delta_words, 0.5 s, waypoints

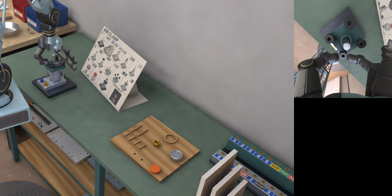R -390 1023 1533, 0 100 0, 100 0 7, 21, tips 0 -23 158, 30 115 164, 0 21 160, -30 117 163. Camera 1187, 6 61 79, 100 -10 0

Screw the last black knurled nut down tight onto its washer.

R up 1 ccw 49 open 1t500500500i500509493m500500500r500507494
